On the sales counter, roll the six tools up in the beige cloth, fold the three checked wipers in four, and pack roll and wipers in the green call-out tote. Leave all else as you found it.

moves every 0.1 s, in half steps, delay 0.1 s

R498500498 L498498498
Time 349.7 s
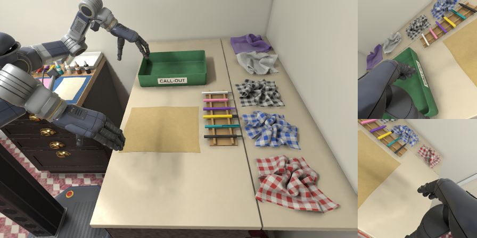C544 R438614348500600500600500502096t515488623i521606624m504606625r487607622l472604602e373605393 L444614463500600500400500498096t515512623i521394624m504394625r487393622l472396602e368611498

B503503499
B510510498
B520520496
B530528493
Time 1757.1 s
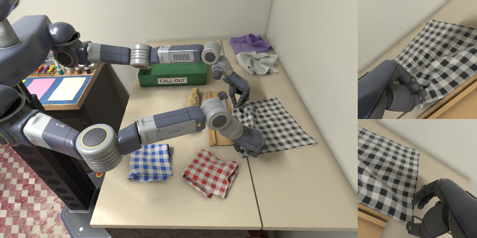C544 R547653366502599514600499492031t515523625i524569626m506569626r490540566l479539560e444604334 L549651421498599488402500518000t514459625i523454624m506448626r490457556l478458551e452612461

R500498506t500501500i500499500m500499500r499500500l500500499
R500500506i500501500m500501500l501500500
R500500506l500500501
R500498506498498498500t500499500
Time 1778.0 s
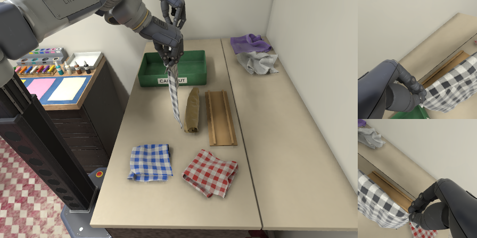C544 R488581392499599512599500512000t515540626i524550626m508550626r490543556l478542551e430529310 L490581448498599488402501522000t514459625i523454624m506448626r490457556l478458551e424579504

hold
hold
hold
hold
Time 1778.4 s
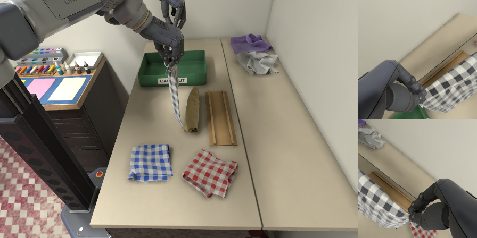C544 R488581392499599512599500512000t515540626i524550626m508550626r490543556l478542551e430529310 L490581448498599488402501522000t514459625i523454624m506448626r490457556l478458551e424579505

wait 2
R498502500 L498502500e500496504
R498506500 L500508500
R500514500e502500502 L502514500
R502520500e502508500 L502520500
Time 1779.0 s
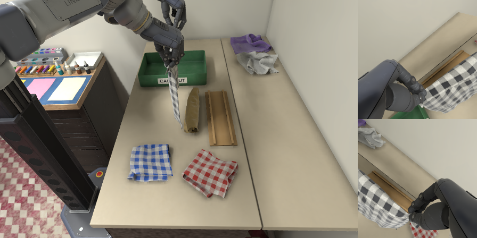C544 R488582392499599512599500512000t515540626i524550626m508550626r490543556l478542551e430529310 L491582448498599488402501522000t514459625i523454624m506448626r490457556l478458551e424579505

R502524498e502514500 L502524500
R502526500500498500500 L504526500
R502528500 L506528500
R502528500 L504528500
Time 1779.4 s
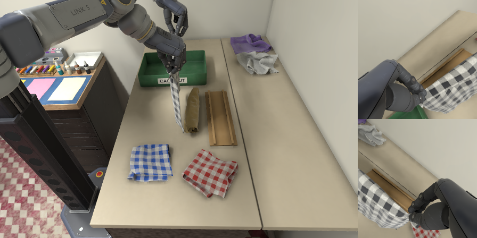C544 R490589392498599512599500513000t515540626i524550626m508550626r490543556l478542551e430533311 L492589448498599488402501522000t514459625i523454624m506448626r490457556l478458551e421583504

R502528498 L502528500500500500500
R498526498 L500526500
R494524500 L496524500502500502500
R492522502 L492522500
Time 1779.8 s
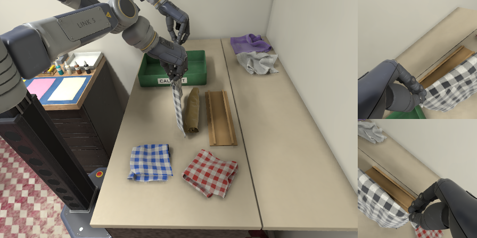C544 R490595392498599512599500513000t515540626i524550626m508550626r490543556l478542551e430537311 L493595448497599488402499522000t514459625i523454624m506448626r490457556l478458551e419586503

R490518500500500500500e500504500 L488518500
R486518499 L486516501
R484518499500500502500 L486516501
R484518501 L484518499500500502500
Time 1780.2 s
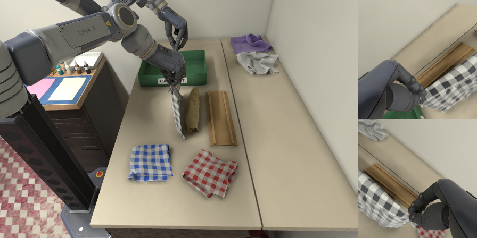C544 R488599392498599512599500513000t515540626i524550626m508550626r490543556l478542551e430538310 L491599448497599488402499522000t514459625i523454624m506448626r490457556l478458551e416588503

R484518501500500502500 L482520499
R482520501 L482520501500502502500
R478522499500500502500 L478520501e482508503
R474522501500500504500 L474522501502500502500e480510501
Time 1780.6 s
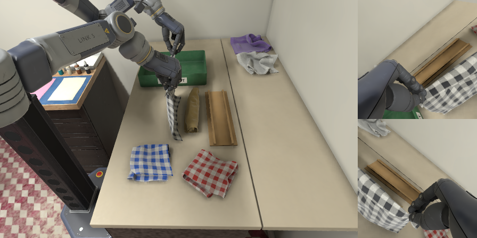C544 R484604392496599512599502513000t515540626i524550626m508550626r490543556l478542551e429541310 L487604448495599488403498523000t514459625i523454624m506448626r490457556l478458551e411592502

R472522501 L474522501502500504500
R472524501498498502500 L472522501
R474524501498498504500 L472524501500500504500
R474522501 L474524501
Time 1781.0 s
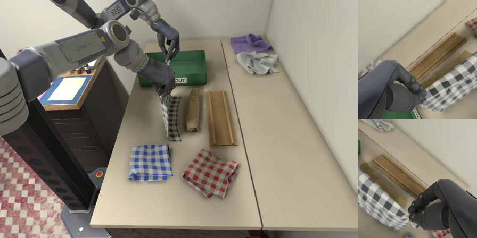C544 R478610393493599511599505514000t515540626i524550626m508550626r490543556l478542551e429544309 L481609448492599489403495522000t514459625i523454624m506448626r490457556l478458551e405596501

R472524501500500502500e498508500 L474524503502500504500
R472524501500500504500 L472522501
R474524501500500504500 L472522501500502504500
R474524501 L472524501
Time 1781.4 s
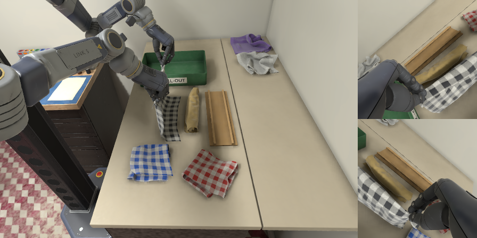C544 R473615393491599511599508514000t515540625i524550626m508550626r490543556l478542551e428547309 L476615449490599489403492523000t514459625i523454624m506448626r490457556l478458551e398600499

R472522501500500502500 L472524501502500502500
R472522501500500504500 L472524501502500504500
R472524501 L474524501502500504500
R474524501498498504500 L474524501e470510489
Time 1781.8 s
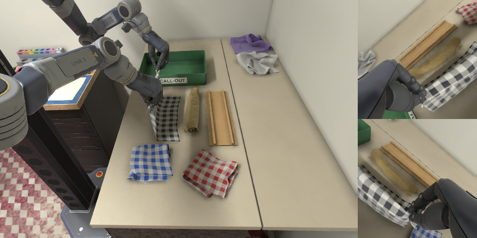C544 R467621393489599511599509514000t515540625i524550626m508550626r490543556l478542551e426551309 L470620449487599490403490523000t514459625i523454624m506448626r490457556l478458551e391603495

R474524503 L472524503502500504500e468510487
R474524503500500502500 L472522503e469512481
R472522501500500504500 L472524501500502504500
R472522501 L472524501
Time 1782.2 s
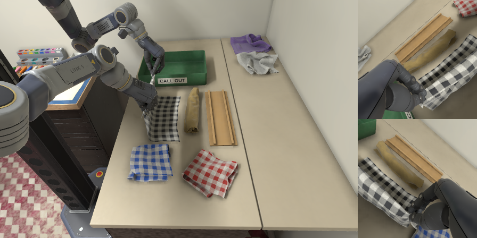C544 R462626393487599510598512514000t515540625i524550626m508550626r490543556l478542551e426554309 L465625449485598491403488523000t514459625i523454624m506448626r490457556l478458551e385605492

R474522501500500504500 L474522501502500504500
R476522501e498510502 L474522501
R476522501500500504500e498508500 L474522501502500504500
R476520503e498512502 L476520501
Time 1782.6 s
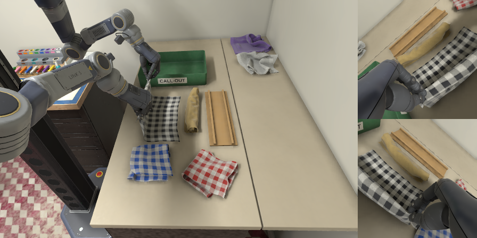C544 R457631393484598510598515514000t515540625i524550626m508550626r490543556l478542551e425557309 L459631450483598491404485523000t514459625i523454624m506448626r490457556l478458551e377608484

R476520503500498504500 L476520501502502504500e479496513
R476520501 L474520501e486486545
R476520501498500504500 L474522503500500504500e488480558
R474520503 L474520503500500504500e492480556
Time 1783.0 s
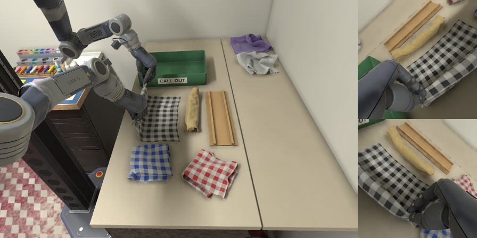C544 R451636394480598510597518515000t515540625i524550626m508550626r490543556l478542551e424560309 L454636450480598492405482524000t514459625i523454624m506448626r490457556l478458551e372606490

R476520503500500502500 L474520501500500504500e496478554
R476520501500498504500 L476520501500500504500e498476550
R476520501500498504500 L476520501502500504500e500476546
R476520501500500504500 L476520499502502504500e502476544
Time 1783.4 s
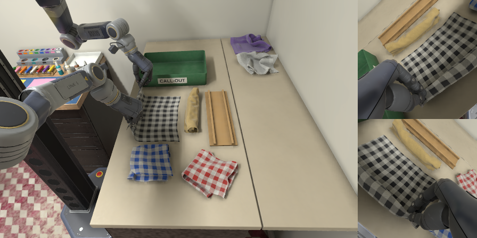C544 R446641394478597509597520516000t515540625i524550626m508550626r490543556l478542551e422563310 L448640450477597493405479523000t514459625i523454624m506448626r490457556l478458551e371601502

R476520501500500504500 L476520501500502504500e504474542
R478520501 L476520501e504474542
R476520501500500504500 L474520501500500504500e509474538
R474520501 L474520501e511474534
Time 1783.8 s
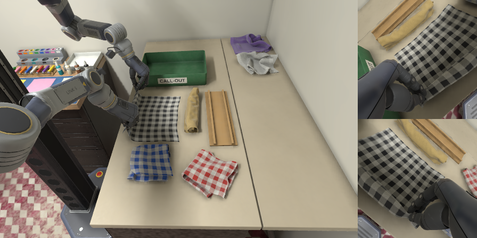C544 R441645395476597509596523516000t515540625i524550626m508550626r490543556l478542551e421566310 L444645450474596493406477524000t514459625i523454624m506448626r490457556l478458551e371596509

R476520501498500504500 L476520501502500504500e513474533
R476520501 L476520501e515474529
R480516501500498502500 L480518501500500502500e511478522
R482514499500498502500 L482514499500500502500e509486516
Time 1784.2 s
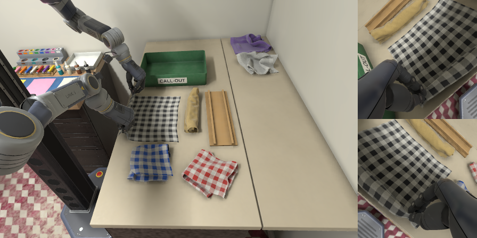C544 R436649395473596508595525516000t515540625i524550626m508550626r490543556l478542551e420569311 L439649451472596494407474524000t514459625i523454624m506448626r490457556l478458551e374590516

R486510499500500502500 L486510499e512488512
R492506500 L490506500500500502500e512488510
R496502500500500502500
hold
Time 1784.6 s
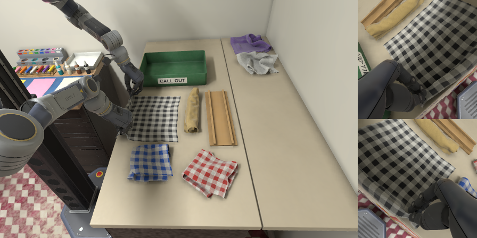C544 R434652395471595508595527516000t515540625i524550626m508550626r490543556l478542551e419570311 L436651450470595494407472524000t514459625i523454624m506448626r490457556l478458551e376587520

R498500500
hold
hold
R494500500500500498500 L496500500500500498500
R492502502 L492502500
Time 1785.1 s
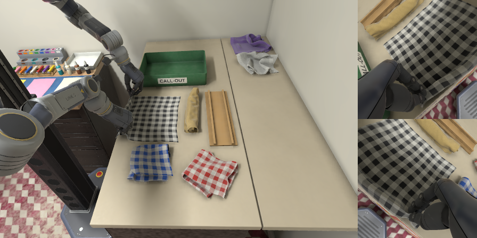C544 R434652395471595508595527516000t515540625i524550626m508550626r490543556l478542551e420570312 L436651450470595494407472524000t514459625i523454624m506448626r490457556l478458551e376587520

R492502502500502498500 L492502498500500496500
R492502502500502496500 L492502498
R490502502 L492502498500500498500e502496504
R492502502500500498500 L492502498500502496500e508490510
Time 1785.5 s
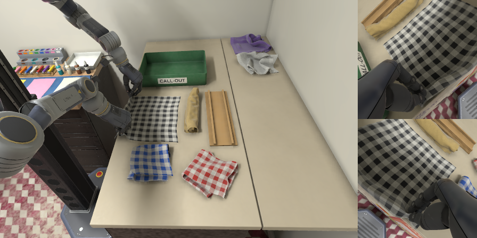C544 R433652395473596508596525515000t515540625i524550626m508550626r490543556l478542551e418572312 L435652450472596494406474524000t514459625i523454624m506448626r490457556l478458551e374587520

R492502502500500498500 L492502498e508488510
R492502504500500498500 L492502498500500498500e508490508
R494502502
hold
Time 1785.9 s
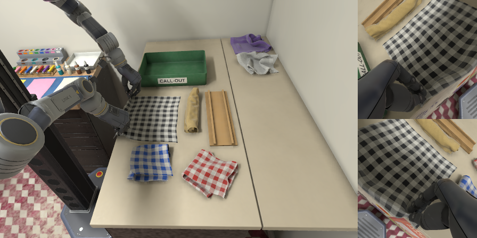C544 R431653396475596508596524515000t515540625i524550626m508550626r490543556l478542551e417574312 L434653450474596494406476525000t514459625i523454624m506448626r490457556l478458551e376584522

hold
Rt501522492m497491495 Li498507497m500508495
R498498500500500498500t501513495i499498498m498498497r500499502l500499501 L496500500498500498500t502491496i500499500m500502497r500501502l500501501
R496498500t500495499i501514502m499511500r500498507l501498505 Lt501507499i501485502m500489499r500501504l501501503
R494498500502500498500t500483499i500519500m500517499r500498506l501498508 L496498500t500520500i501476501m500482499r500504507l501503506
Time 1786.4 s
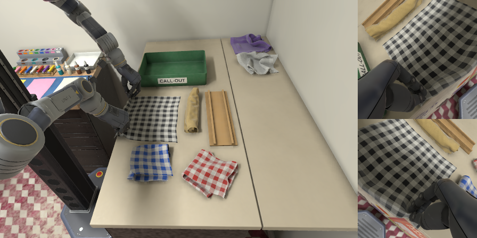C544 R431653396475597508596523515000t515541625i524552626m506552625r490542557l478541551e417574312 L434653450475597494406477525000t515459624i524453625m506446625r490457557l478459551e375584522

Rt500479499i500517500m500521500r500499508 L496498500500498498500t500522500i501479501m500481500r500502508l501502507e504496504
R496498498500500498500i499512499m500514500 L496498500t500516501i500484500m500488501e508492508
Rt500493500r500499503l500500502 L496498500500500498500t500506500e512488510
R496498500500500498500m500501500r500500501 L496500500t500501500i499497499l500500501e512490508
